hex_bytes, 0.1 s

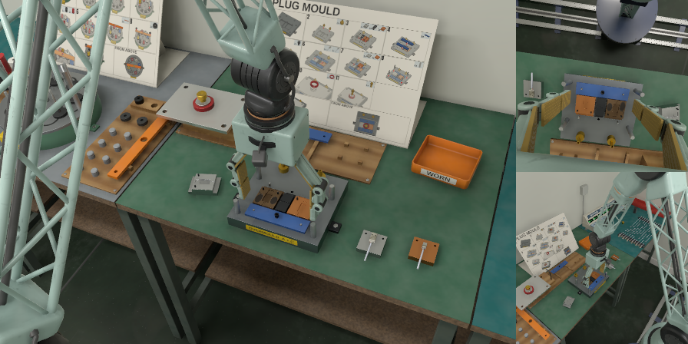R -32 826 712, 0 100 2, -90 0 43, 149. Base. Camera 1672, -7 72 70, 100 9 0

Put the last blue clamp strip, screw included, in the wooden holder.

80C7FB86280080080026D800800800
